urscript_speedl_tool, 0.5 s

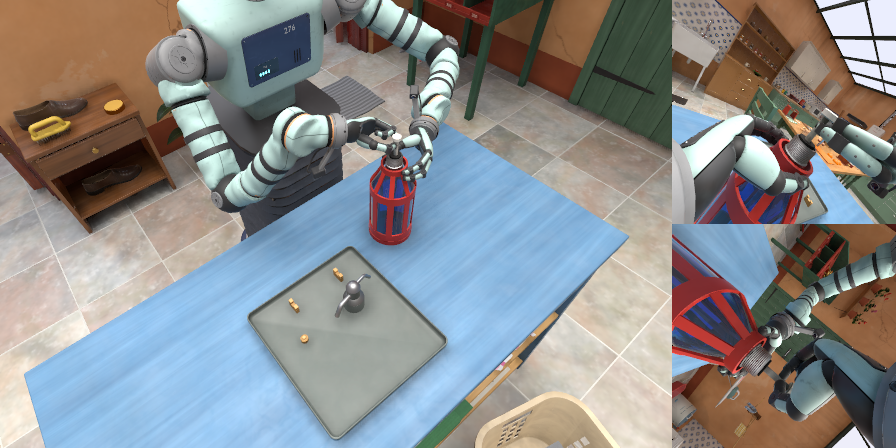R 93 545 638, 90 20 -39, 38 9 92, 0, tips 15 30 90, 16 45 92, 6 38 53. L 91 602 642, -84 9 -54, -54 0 84, 50, tips 13 -10 104, 18 -71 105, 4 -75 105. Base. Camera 812, -4 78 63, 100 6 0

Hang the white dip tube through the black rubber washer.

speedl(in_tool([0.020, 0.001, 0.004, 0.00, 0.00, 0.00]), a=5) # right
rq_move(255) # right
set_thumb([0.000, 0.000, 0.000]) # right
set_index([0.000, 0.000, 0.000]) # right
set_middle([0.000, 0.000, 0.000]) # right
speedl(in_tool([0.000, 0.000, 0.000, 0.00, 0.00, 0.00]), a=5) # left
rq_move(143) # left
set_thumb([0.000, 0.000, 0.000]) # left
set_index([0.000, 0.000, 0.000]) # left
set_middle([0.000, 0.000, 0.000]) # left
set_base([0.000, 0.000, 0.000])
